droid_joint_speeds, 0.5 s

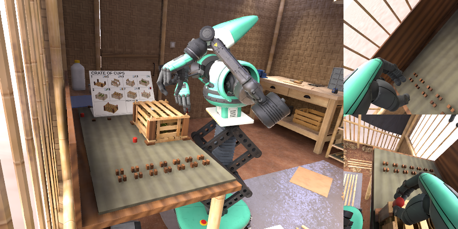R joints 87 25 -78 129 78 -63 30, 255 121 177, -17 6 -98, 22 97 2, 13, tips 15 32 124, 24 59 125, 6 61 125, -10 43 56, -22 42 51. L joints -4 79 53 120 86 -98 21, 388 407 333, 0 0 -100, -100 1 0, 25, tips 15 -27 125, 23 -67 125, 7 -66 126, -10 -40 66, -21 -39 59. Torso joints 241. Base. Camera 507 1180 512, -15 -93 -32, -99 14 8

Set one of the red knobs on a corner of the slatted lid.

[-0.04, 0.00, -0.05, 0.01, -0.08, 0.03, 0.00, 1.00, 0.000, 0.000, 0.000, 0.000, 0.000, 0.000, 0.000, 0.000, 0.000, 0.000, 0.000, 0.000, 0.000, 0.000, 0.000, 0.00, 0.00, 0.00, 0.00, 0.00, 0.00, 0.00, 0.75, 0.000, 0.000, 0.000, 0.000, 0.000, 0.000, 0.000, 0.000, 0.000, 0.000, 0.000, 0.000, 0.000, 0.000, 0.000, 0.000, 0.000, 0.000, 0.000]
